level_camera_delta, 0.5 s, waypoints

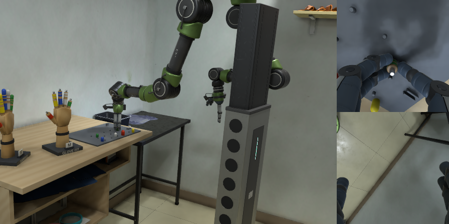R 299 419 1942, -4 87 49, -34 -48 81, 126, tips 0 -75 146, 12 74 147, -12 74 147. L -255 523 1848, 0 100 0, -7 0 100, 7, tips 0 14 146, 12 -9 147, -12 -11 147. Base. Camera 552, 1 22 98, 100 -7 0

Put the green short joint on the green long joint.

R500500500i500500500m500500500 L497475495500499501493t500489494i500508495m500508496 B500500500
